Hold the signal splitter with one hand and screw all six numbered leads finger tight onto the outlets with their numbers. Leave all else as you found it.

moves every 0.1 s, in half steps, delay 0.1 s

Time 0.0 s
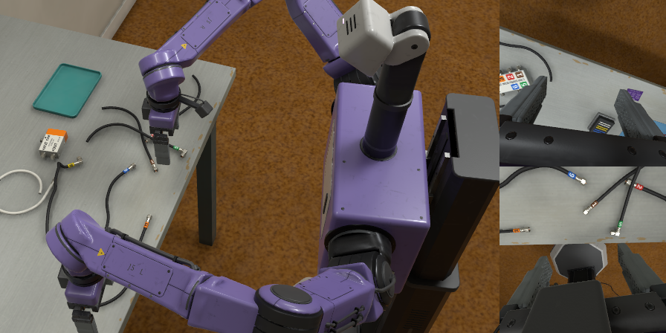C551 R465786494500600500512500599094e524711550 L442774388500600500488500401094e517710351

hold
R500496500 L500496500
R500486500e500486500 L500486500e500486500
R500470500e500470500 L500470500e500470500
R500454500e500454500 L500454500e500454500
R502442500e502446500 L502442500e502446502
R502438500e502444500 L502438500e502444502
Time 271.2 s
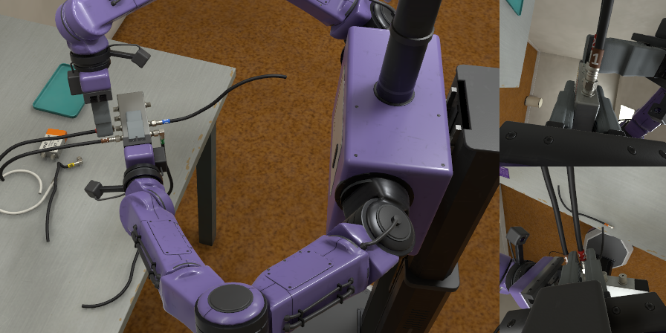C551 R441739460508594467478534591012e508683523 L453738469480500598500400500024e501704347

hold
hold
hold
R500500500
R494500498500500500500
R492500498
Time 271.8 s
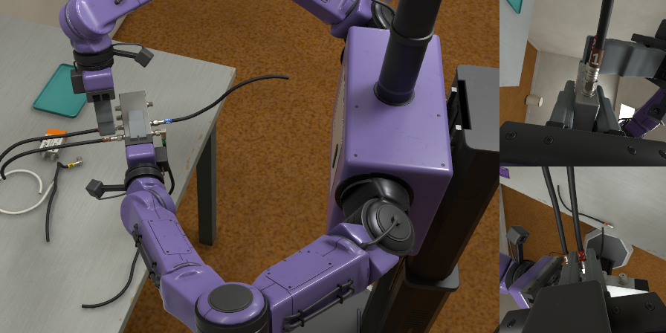C551 R442739461508594467478534591012e509682524 L454738469481500598500400500024e500704347

R490498498
R494498498
hold
hold
hold
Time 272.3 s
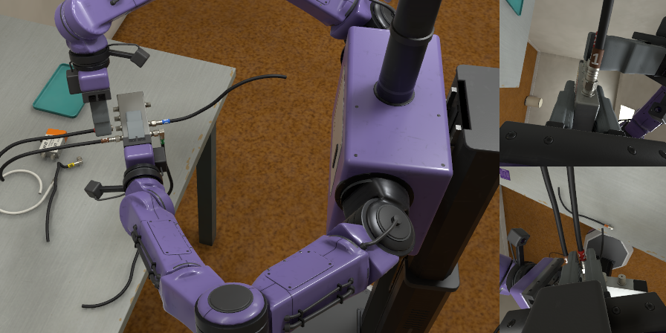C551 R440739461508594467478534591012e508683522 L453738469480500598500400500024e501704347

R500504498
R500508496500500498500
R504508498
R508504500
R514500503
R516498503
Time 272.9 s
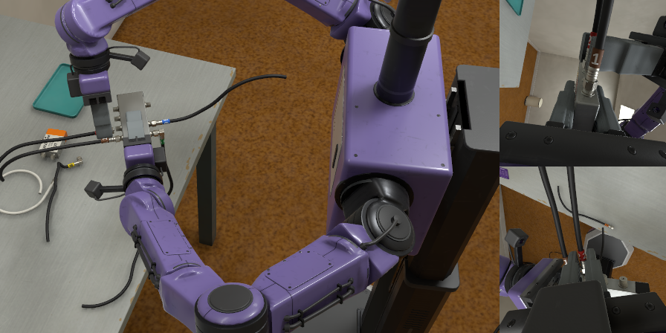C551 R441740460508594467478534591012e508683522 L453738469480500598500400500024e501704347

hold
hold
hold
hold
R500500500500500500500
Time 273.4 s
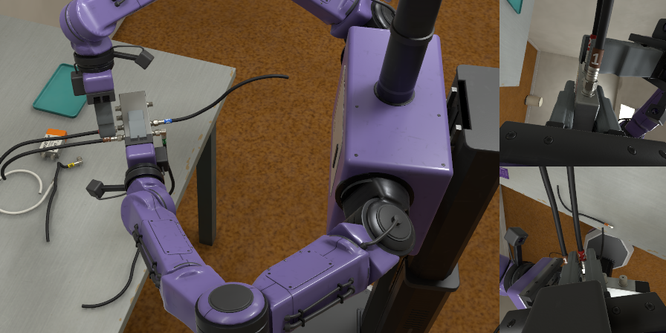C551 R442740461508594466478534591012e509682523 L454738469481500598500400500024e501704347

R496498500
R492500500500500502500
R492500498
hold
R498498498
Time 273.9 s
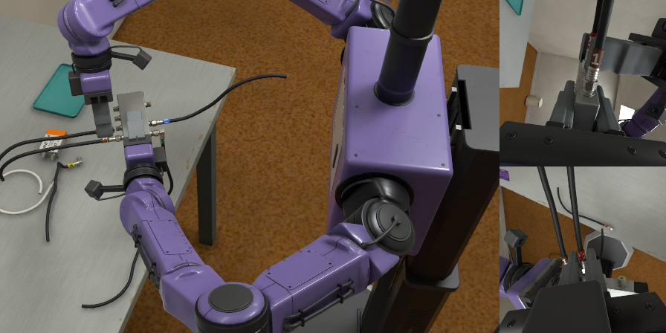C551 R440740461507594467478534591012e508682523 L453738469480500598500400500024e501704347

hold
hold
hold
R498500498500500498500
R498498496500498496500
R504498498
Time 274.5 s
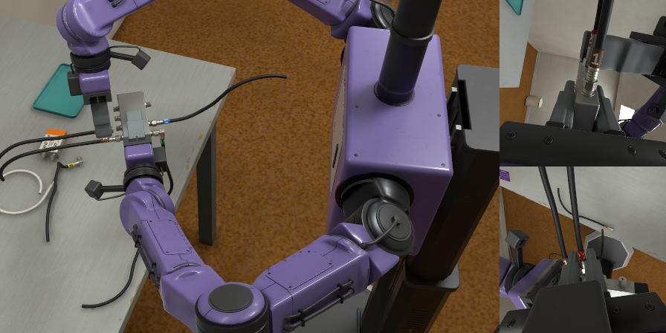C551 R440740460507594466478534591012e508683522 L453738469480500598500400500024e501704347

R508498502
R514500503
R516500505
hold
R508500502502500498500
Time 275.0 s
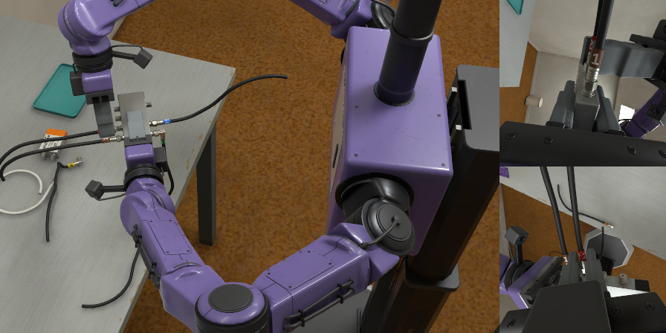C551 R442740461508594466478535591012e508682523 L454738469480500598500400500024e501704347

hold
hold
hold
hold
R498500500
R494500498
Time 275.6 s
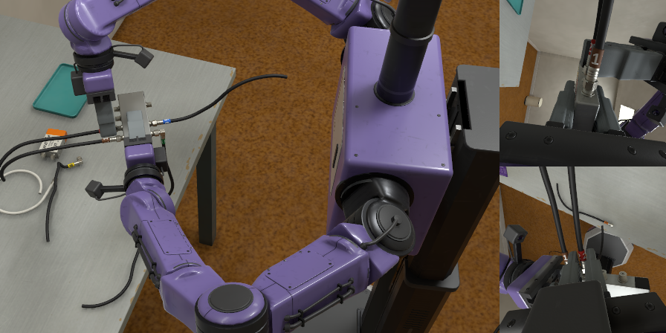C551 R442740461509594467478534591012e509682523 L454738469481500598500400500024e501704347

R490500496500500500500
R490500496
R492500498
hold
hold
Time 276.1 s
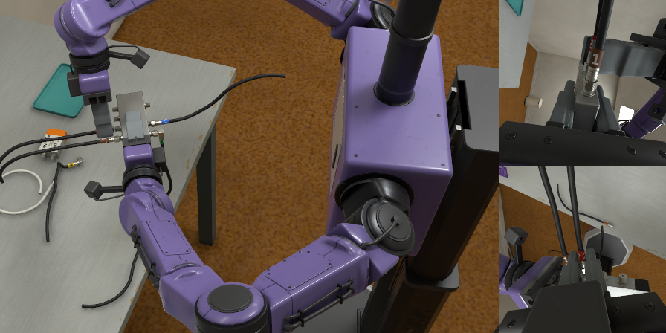C551 R440740460509594467478534591012e508683521 L453738469480500598500400500024e500704347

hold
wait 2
R498494500
R498490502500498498500
R502490502
R508494502
